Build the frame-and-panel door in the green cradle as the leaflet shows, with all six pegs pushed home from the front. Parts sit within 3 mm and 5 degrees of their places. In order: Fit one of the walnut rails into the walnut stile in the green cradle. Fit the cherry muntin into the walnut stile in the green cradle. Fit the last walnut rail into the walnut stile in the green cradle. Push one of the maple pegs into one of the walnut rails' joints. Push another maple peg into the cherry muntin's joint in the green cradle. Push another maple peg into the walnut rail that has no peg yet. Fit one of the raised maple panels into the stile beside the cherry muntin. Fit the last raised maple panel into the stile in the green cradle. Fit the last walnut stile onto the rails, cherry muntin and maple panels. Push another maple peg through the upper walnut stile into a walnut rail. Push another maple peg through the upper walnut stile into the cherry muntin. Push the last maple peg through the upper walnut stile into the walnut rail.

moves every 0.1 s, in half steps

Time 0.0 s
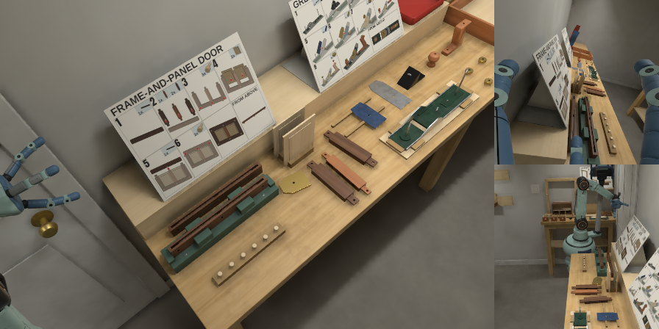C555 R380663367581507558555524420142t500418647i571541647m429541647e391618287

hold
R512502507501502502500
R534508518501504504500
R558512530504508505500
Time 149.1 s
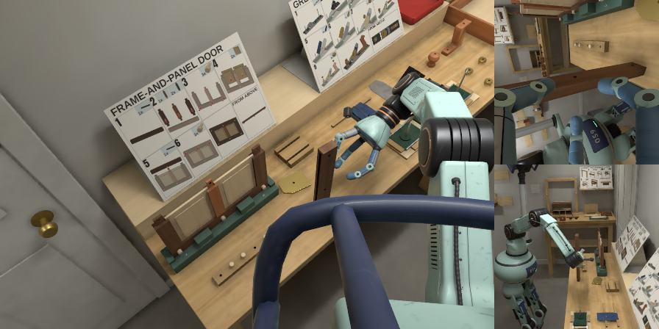C555 R539709389425542449558579479059t500462646i532519646m467519646e574639347

R511508487493516510500
R504504493495508505500
R501502498
hold
hold
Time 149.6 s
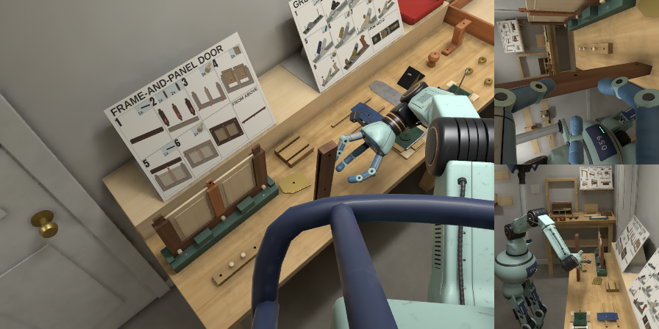C555 R540709388421538453554580474059t500462646i532519646m467519646e576639346

R490506494500498500500
R478512487
R467516480502498501500
R463516477502496501500
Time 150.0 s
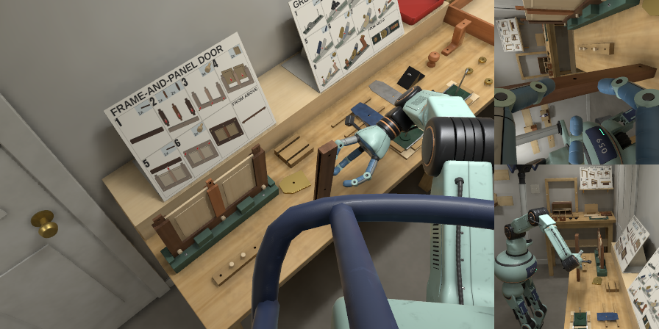C555 R536712385421538452554581475059t500462646i532519646m467519646e574638346

R465516479
R472514483
R477512486
R485508490
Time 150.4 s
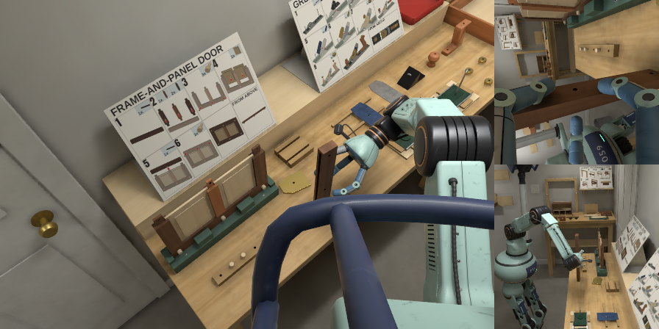C555 R529715381421538451554581476059t500462646i532519646m467519646e570636346

R492504494
hold
hold
hold
Rt500513501i491495501m507496502
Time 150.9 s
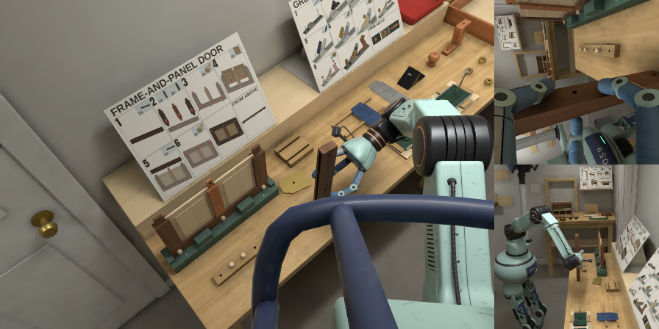C555 R528715381421538451554581476059t500462646i532519646m467519646e570636346

hold
Rt500510500i490494500m507496502
Rm508496501
Rm509495501
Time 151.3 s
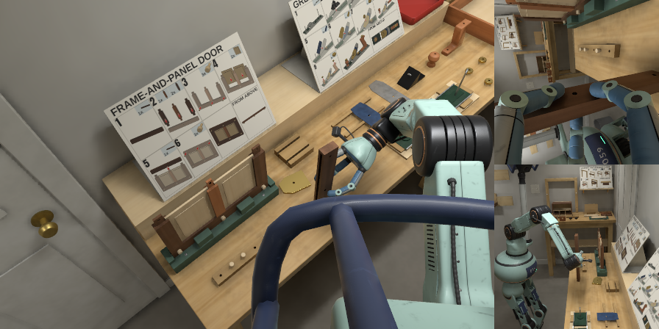C555 R528715381421538451554581476037t500475647i522513647m475514649e570636346

Ri499499500m510494499
Rm511494498
Rm512493497
Rm513493496
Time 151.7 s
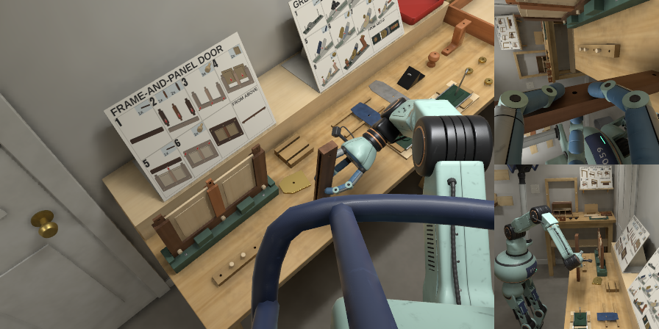C555 R528715381421538451554581476031t500475647i522512647m483510649e570636346

Rt500502500i498501500m513493495
Rt500503499i496502498
Rt500504498i494503498
R500496500t500505498i493504498
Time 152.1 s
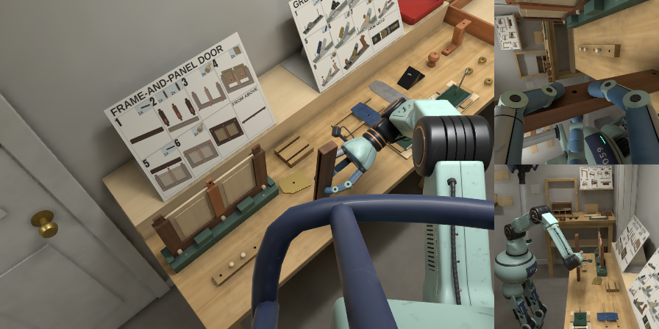C555 R528715381421538451554581476030t500475647i522512646m484509650e570636346

R500476500t500506498i492504498
R498452499503498503500
R489430491516482514500
R480420479532466524500
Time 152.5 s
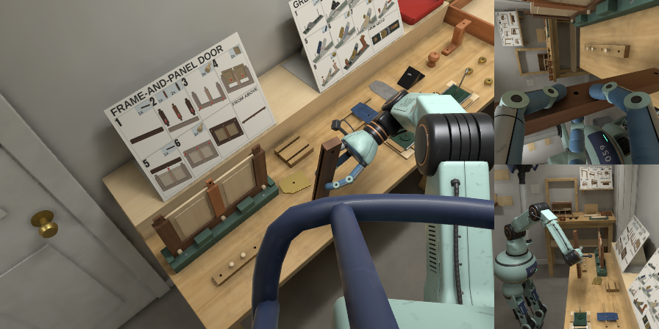C555 R527706380423537449551584483029t500477646i521514646m483511650e569631343

R471420471545452533500
R464424467551442540500
R457430466554438543500
R454434467554438543500
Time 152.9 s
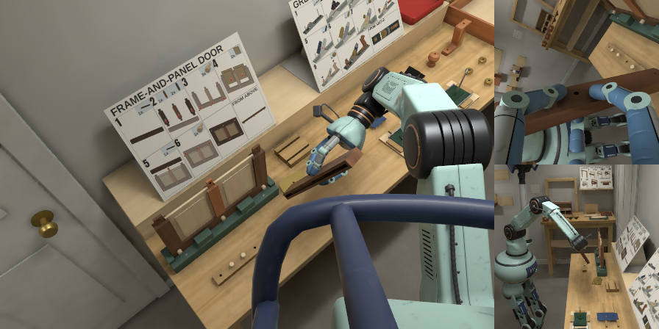C555 R520690372436540434523592533029t500477646i521515646m483511650e561623338

R450440468554436543500
R444446472554436543500
R436452480553436541500
R430460488554438539500
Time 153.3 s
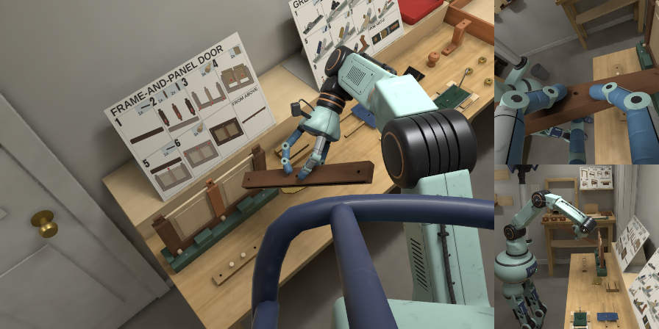C555 R509678366456552427472570566029t500477646i521515646m483511650e550617332

R422472497554440539500
R416480503554440539500
R407492509556440536500
R402500515558440536500
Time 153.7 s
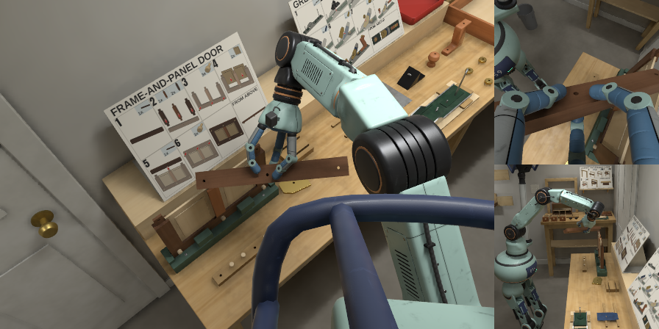C555 R491674367471571436427527563029t500477646i520515646m483511650e539615327

R402506519558440536500
R403512523555442534500
R405518524555442533500
R409522523552444529500
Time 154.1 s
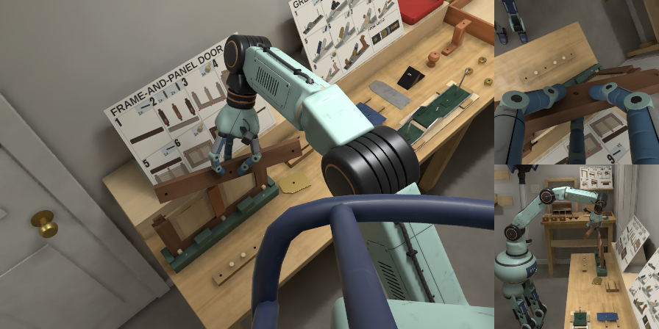C555 R470677372475587457404485526029t500477646i520515646m483511650e529617324

R425528521544452525500
R445532517535464521500
R470534511522480513500
R489530505510492506500
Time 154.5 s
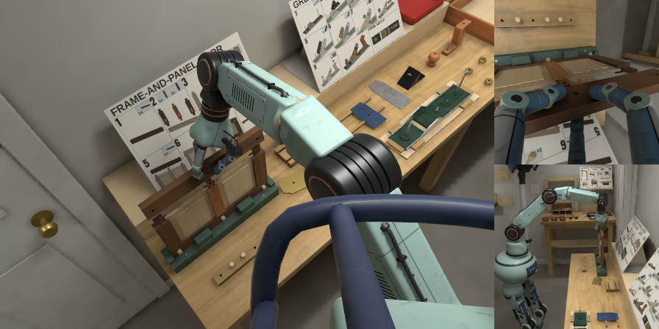C555 R457684376472592473405469492029t500477646i520515646m483511650e524618322

R499518502
hold
R500500500
hold
hold
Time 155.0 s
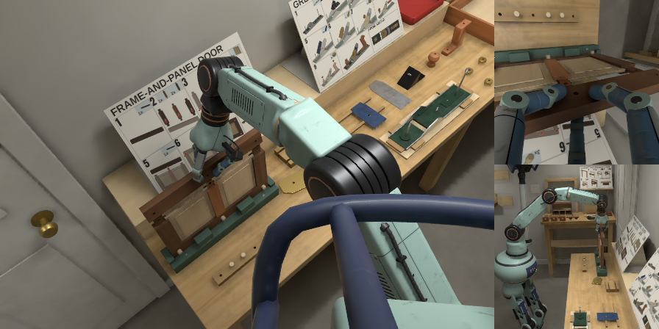C555 R456686376471592474406468491029t500477646i520515646m483511650e524618322

hold
R504498499505500505500
R505498496511500509500
R507498494515500510500
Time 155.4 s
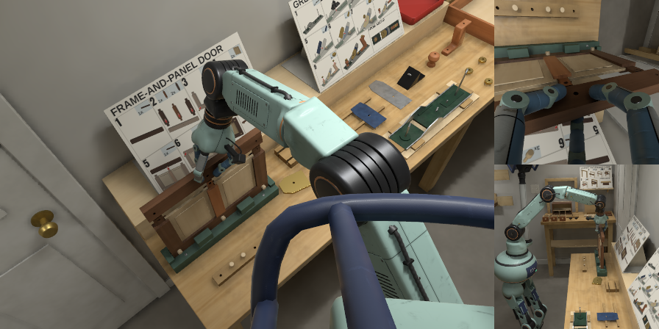C555 R457686376467592479407465489029t500477646i520515646m483511650e525615320

R509500493515500508500
R507498496510500507500
R506498498508500506500
hold
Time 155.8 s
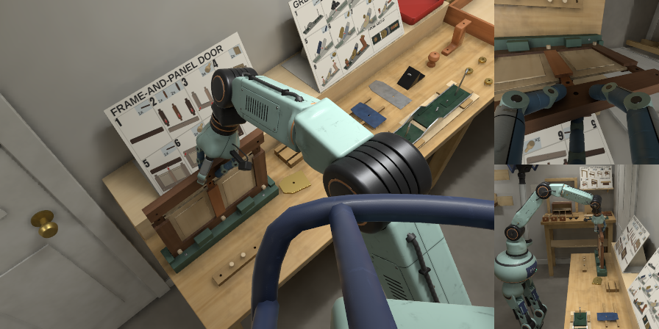C555 R458686375463592486409461486029t500477646i520515646m483511650e529609315

hold
hold
R498502501
R498506499
R499510498501502502500
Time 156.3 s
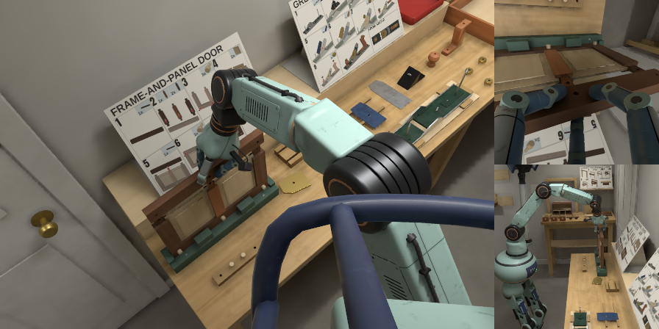C555 R458687375463592486409461486029t500477646i520515646m483511650e529609315

R500510500
R502510499500500500500
R500510500
R500510500
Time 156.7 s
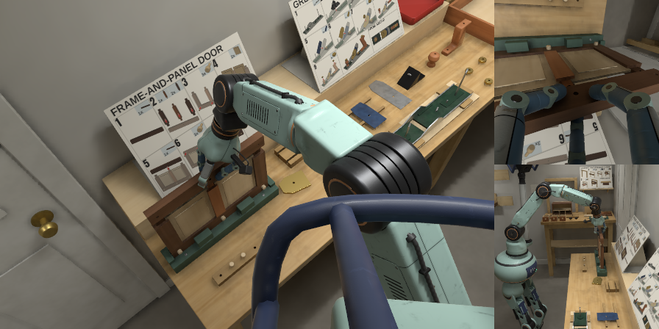C555 R458690375462592487409460487029t500477646i520515646m483511650e529609315

R500512500
R502512499
R502510499
R500500500
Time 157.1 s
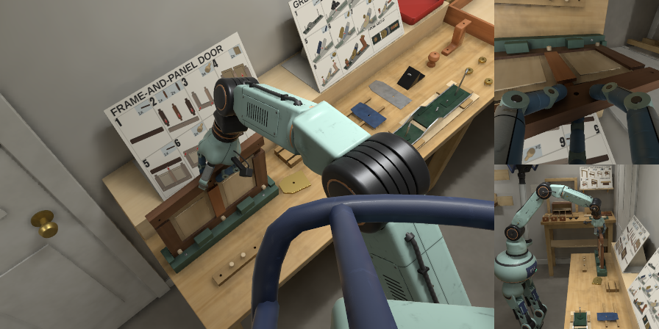C555 R458692375462592487409460487029t500478646i521515646m483511650e529609315

hold
hold
hold
hold
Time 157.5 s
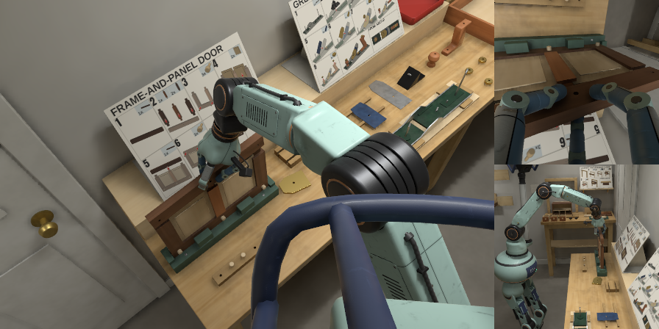C555 R458692375462592487409461487029t500478646i521515646m483511650e529610315

hold
hold
hold
R502498501497500503500
hold
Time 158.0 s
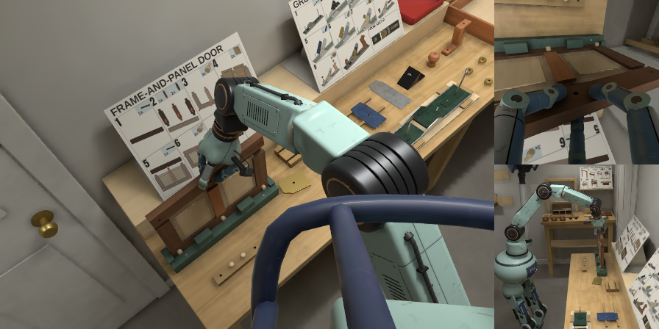C555 R458692375461591486409460487029t500478646i521515646m483511650e529610316

R502498501495500504500
R502496501495500504500
R502498501497500503500
R501500502497500503500
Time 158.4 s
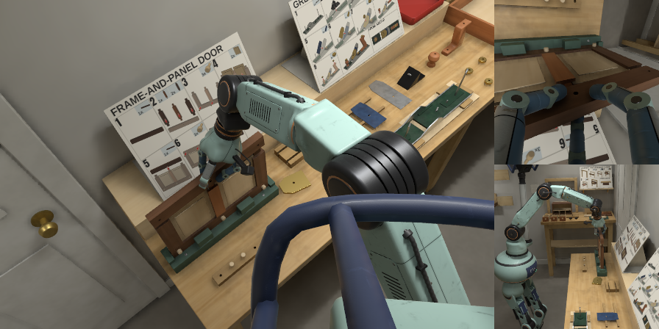C555 R458691375460590483410458488029t500478646i521515646m483511650e529610317

R502504501
R502508501
R500508500
R500510500
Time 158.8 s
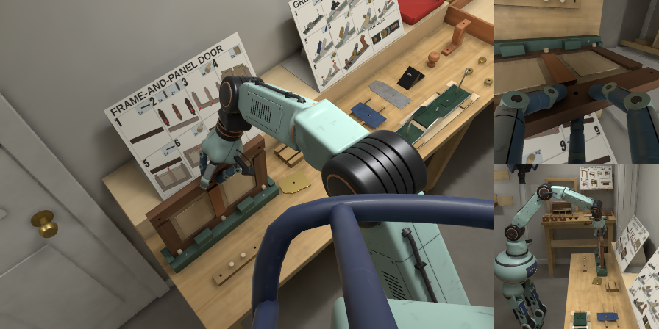C555 R458693375459589482410457489029t500478646i520515646m483511650e529611318

R500510500
R500510500
R502510499
R502508499
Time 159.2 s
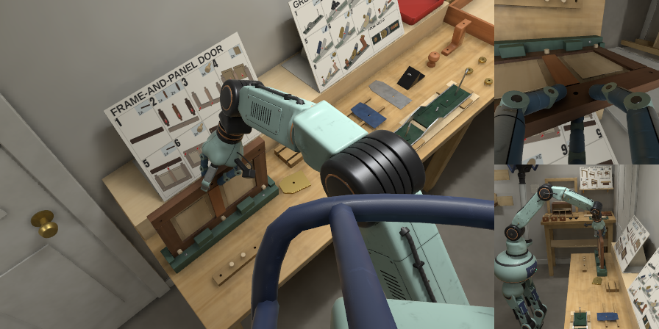C555 R458695375459589482410457489029t500478646i520515646m483511650e529612318

R500504500
R500502500
hold
hold
Rt500498501i501498501m513492494
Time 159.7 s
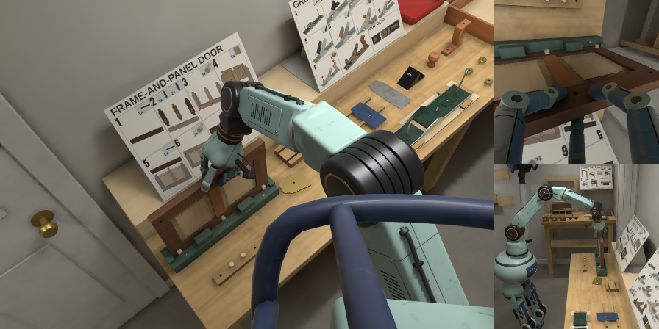C555 R458696375459589482411457489029t500478646i520515646m483511650e529612318

Rt500499500i501499500m506496497
Rt500501500i499501500m499500500
Rt500499499i500503499m497502500
R500500500t500496500i503504500m496502500
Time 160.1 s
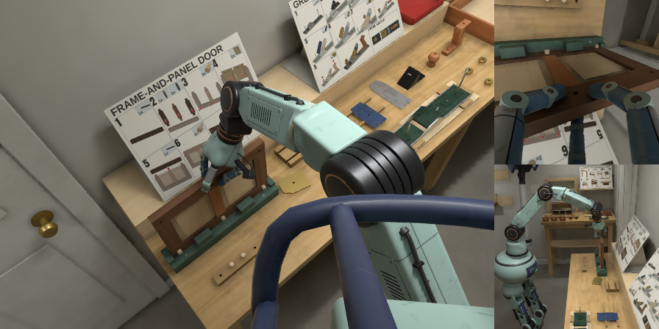C555 R458696375459590482410457489032t500476646i521514646m481512651e529612318

Rt500488500i510506500m487507497
Rt500483501i516508501m480511496
Rt500488500i511505500m485508497
Ri505501500m493504498
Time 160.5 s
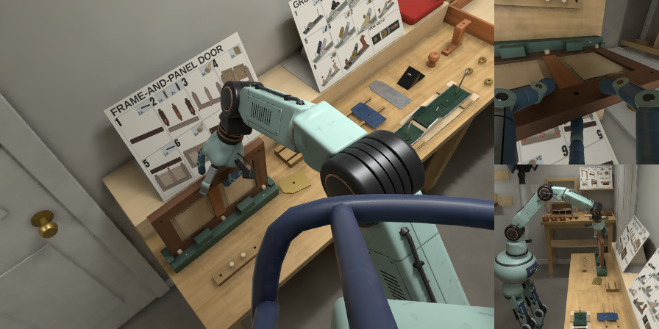C555 R458696375459589482410457489065t500460647i534521647m465521647e529612318

Rt500499500i501499500m499500499
hold
hold
R509480504t500507500i494496500m506497500
R520460505499504498500t500512500i490494500m510494500
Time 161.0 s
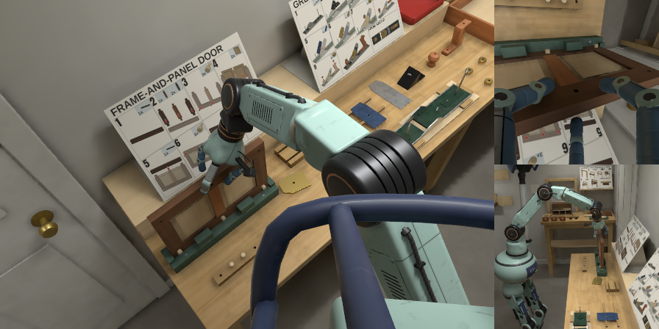C555 R459693376459590482410457489059t500463647i533519647m467519646e529611318

R532448495498516494500t500512500i490494500m510494500
R540452481497532490500t500512500i490494500m510494500
R541480460493556483500t500510500i490494500m510494500
R536518442490576478500t500505500i495497500m504498500
